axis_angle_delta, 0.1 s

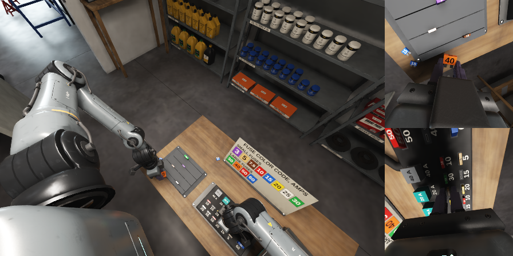R 312 -35 64, 0 0 -100, -98 -19 0, 14. L 158 294 75, 6 -26 -96, -33 -92 23, 28. Base. Camera 196 55 893, 26 40 -88, 84 -55 0

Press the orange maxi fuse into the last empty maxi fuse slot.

right position: 0.0 0.0 0.2; rotation: 0.07 1.00 0.03 0.1; gripper: 1.9
left position: 4.2 -4.6 1.2; rotation: -0.37 -0.40 -0.84 22.6; gripper: 1.9
base: 0.0 0.0 0.0
